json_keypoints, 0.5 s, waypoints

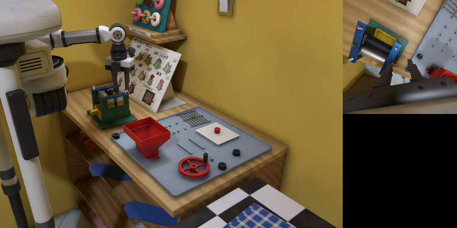R 625 181 182, 1 1 -100, 51 -86 0, 42. Base. Camera -77 -887 693, 61 65 -46, 73 -68 1
{"arm": {"points": [623.9, 179.6, 301.6, 608.7, 207.2, 181.7, 640.5, 154.0, 181.4]}, "base": [0.0, 0.0, 0.000]}

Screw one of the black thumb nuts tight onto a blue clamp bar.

{"arm": {"points": [622.3, 92.8, 226.9, 593.8, 103.5, 106.7, 652.0, 82.3, 107.0]}}
